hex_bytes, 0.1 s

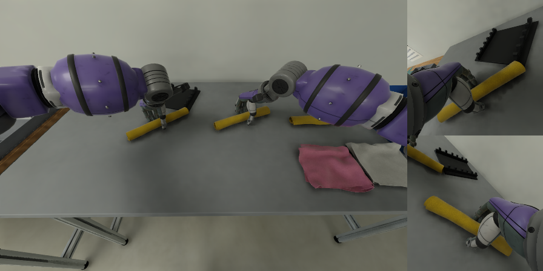R 158 361 452, 0 100 0, -40 0 92, 49, tips 15 15 124, 21 79 126, 4 79 125, -13 80 121. L -168 361 425, 0 100 0, 62 0 -78, 50, tips 15 -15 124, 21 -79 125, 4 -79 125, -12 -79 121. Base. Head 0 46. Camera 1239, 0 72 70, 100 0 0

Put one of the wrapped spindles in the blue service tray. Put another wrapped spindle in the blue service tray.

80080080080080080098480080D8008007EF8008007F38008007F08008008008008008008009758007EF800800810800800813800800810800800800800800800
